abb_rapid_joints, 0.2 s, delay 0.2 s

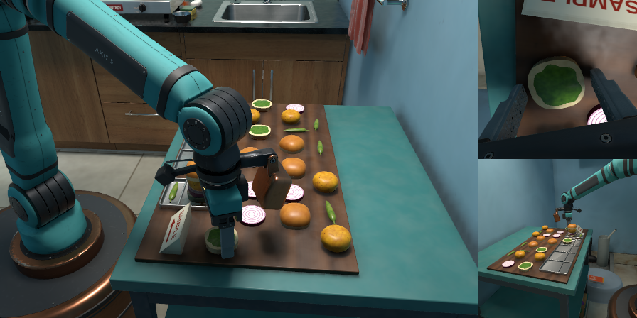R joints 28 6 106 0 67 -50, 622 -300 31, 0 0 -100, -37 93 0, 71. Base. Camera 712 -794 518, -10 83 -55, 99 11 -1
MoveAbsJ [28.2,6.2,106.4,0.0,67.1,-49.6], vmax, fine, tool0;
g_MoveTo 71.4;
Set_base [0.0,0.0,0.0];

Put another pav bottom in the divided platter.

MoveAbsJ [28.2,6.2,106.4,0.1,67.1,-49.7], vmax, fine, tool0;
g_MoveTo 53.4;
Set_base [0.1,-0.1,0.0];
